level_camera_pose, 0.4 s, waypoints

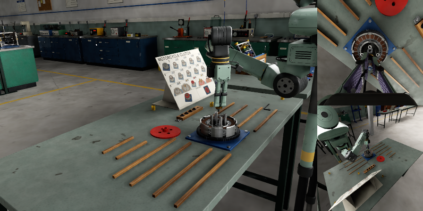R 220 322 993, 0 100 0, -12 0 99, 9. Base. Camera 468, -1 31 95, 100 4 0
R555580498500600500488500599009 B500500500

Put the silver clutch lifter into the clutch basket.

R555583498500600500489500599000
